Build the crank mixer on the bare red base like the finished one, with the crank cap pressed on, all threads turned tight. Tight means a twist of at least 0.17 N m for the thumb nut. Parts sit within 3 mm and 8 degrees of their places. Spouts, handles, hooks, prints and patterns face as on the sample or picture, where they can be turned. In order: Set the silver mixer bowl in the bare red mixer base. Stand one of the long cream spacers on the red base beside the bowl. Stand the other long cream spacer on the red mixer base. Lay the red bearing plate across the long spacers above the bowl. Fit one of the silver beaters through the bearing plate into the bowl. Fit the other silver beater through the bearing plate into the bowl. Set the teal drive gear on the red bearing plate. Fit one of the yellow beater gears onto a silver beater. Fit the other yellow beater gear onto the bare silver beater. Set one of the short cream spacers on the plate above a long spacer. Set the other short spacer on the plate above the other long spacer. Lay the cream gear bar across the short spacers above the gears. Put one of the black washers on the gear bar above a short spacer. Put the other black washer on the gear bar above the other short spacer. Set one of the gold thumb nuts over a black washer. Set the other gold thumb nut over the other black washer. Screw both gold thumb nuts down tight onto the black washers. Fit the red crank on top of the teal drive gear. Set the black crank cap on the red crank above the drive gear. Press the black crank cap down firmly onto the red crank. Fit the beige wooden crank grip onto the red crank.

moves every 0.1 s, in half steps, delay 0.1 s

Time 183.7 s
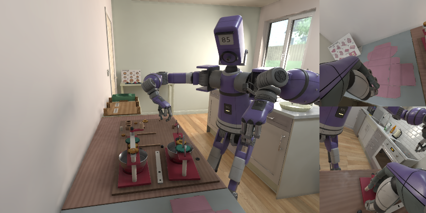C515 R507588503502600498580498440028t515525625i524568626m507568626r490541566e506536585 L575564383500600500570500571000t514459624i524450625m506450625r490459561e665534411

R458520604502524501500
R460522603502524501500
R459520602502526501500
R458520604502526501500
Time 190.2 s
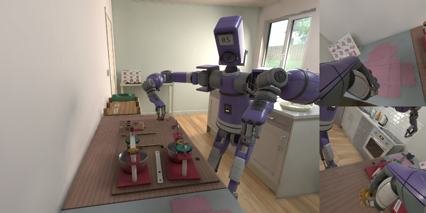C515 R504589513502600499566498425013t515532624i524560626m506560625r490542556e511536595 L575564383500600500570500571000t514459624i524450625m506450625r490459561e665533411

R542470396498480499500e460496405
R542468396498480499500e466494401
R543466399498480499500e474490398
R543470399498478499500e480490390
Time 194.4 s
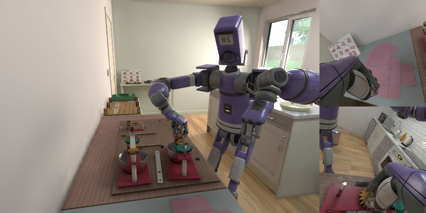C515 R527595458504600501593497462017t514530625i524562626m507562626r490543556e507543536 L575564383500600500570500571000t514459624i524450625m506450625r490459561e665533411

Rt501495500i500506500m500506500r500498504
Rt501497499i500505499r500497506
Rr500497507
Rr500499506
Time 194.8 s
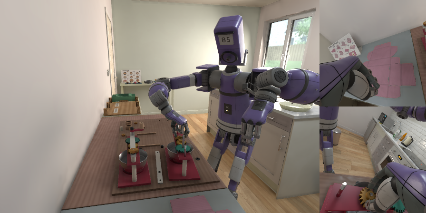C515 R527595458504600501593497462027t515526624i524568625m507568626r490540561e507543536 L575564383500600500570500571000t514459624i524450625m506450625r490459561e665533411

Rr500500504
Ri499500500
Rm500499499r500500501
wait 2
R500474500t500499500m500501500e497480501
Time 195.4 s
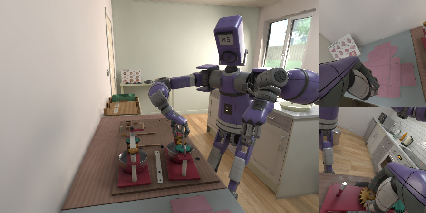C515 R527595458504600501593497462027t515526624i523568625m507567625r490540566e507543536 L575564383500600500570500571000t514459624i524450625m506450625r490459561e665533411

R499450502e496468505
R488440510499508502500
R478456523500520500500
R463478535500530500500
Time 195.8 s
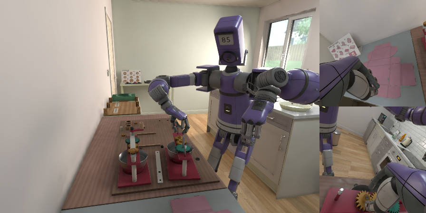C515 R526587459503600500591497459028t515525624i523568625m507568625r490540566e505537540 L575564382500600500570500571000t514459624i524450625m506450625r490459561e665533411

R455500542500538500500
R451510545500540500500
R453510546500540500500e493494577
R453510546502540501500
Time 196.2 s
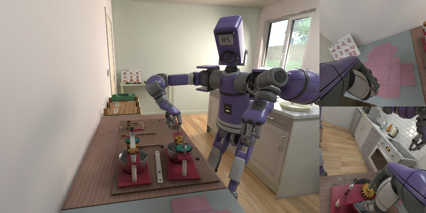C515 R517586468503600499578497437028t515525624i523568625m507568625r490540566e502537555 L575564383500600500570500571000t514459624i524450625m506450625r490459561e665533411

R450510547502542501500
R453512546500540500500
R450512547500542500500
R451510545500540500500
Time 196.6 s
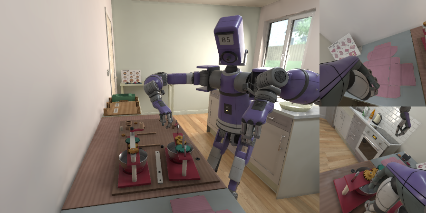C515 R507588477503600499556498417028t515525624i523568625m507568625r490540566e503536570 L575564383500600500570500571000t514459624i524450625m506450625r490459561e665533411

R451510545500540500500
R451510545502540501500e512490557
R453510546502542501500
R453510546500542500500
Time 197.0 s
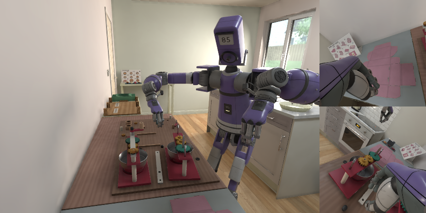C515 R497590486502600499530498405028t515525624i523568625m507568625r490540566e505535581 L575564383500600500570500571000t514459624i524450625m506450625r490459561e665533411

R453510546499540502500
R451512545502540501500
R451510545502540501500
R451510545500540500500
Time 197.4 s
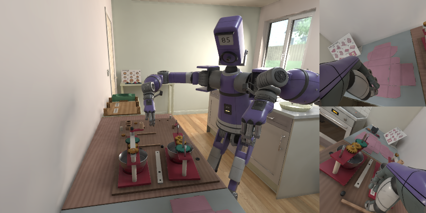C515 R488592495502600498504498400028t515525624i523568625m507568625r490540566e508535589 L575564383500600500570500571000t514459624i524450625m506450625r490459561e665533411

R450510547499540502500
R451510545501540503500
R451510545502542501500
R454510544500540500500e514494525
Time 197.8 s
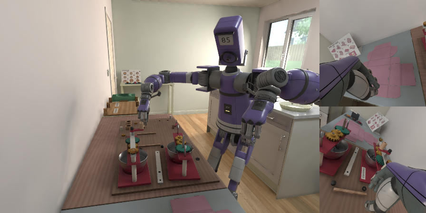C515 R477595505501600498472499404028t515525624i523568625m507568625r490540566e512536597 L575564383500600500570500571000t514459624i524450625m506450625r490459561e665533411

R453510546500540500500e511494519
R451510545500540500500
R450514547503542499500
R450510547502542501500
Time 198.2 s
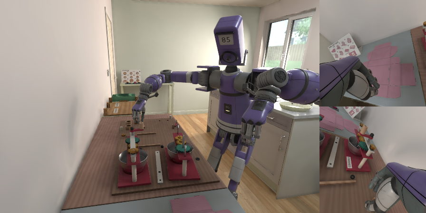C515 R468597513501600498449499414028t515525624i523568625m507568625r490540566e513535600 L575564383500600500570500571000t514459624i524450625m506450625r490459561e665533411

R453510546502542501500
R451510545502542501500
R452510543500540500500
R451510545500540500500
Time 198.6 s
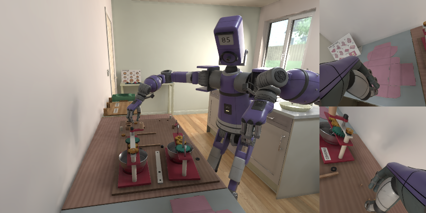C515 R458599523501600499426500433028t515525624i523568625m507568625r490540566e515535602 L575564383500600500570500571000t514459624i524450625m506450625r490459561e665533411

R453510546502540501500
R451510545502540501500
R451510545502540501500
R452510543500540500500
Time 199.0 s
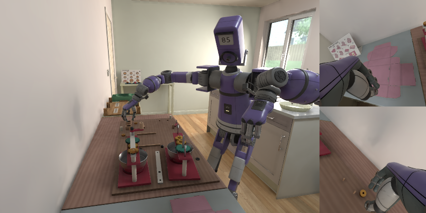C515 R447601533501600499409500460028t515525624i523568625m507568625r490540566e514536601 L575564383500600500570500571000t514459624i524450625m506450625r490459561e665533411

R453510546500542500500e493498488
R454510544502540501500e489496481
R451510545502540501500
R456516539502540501500
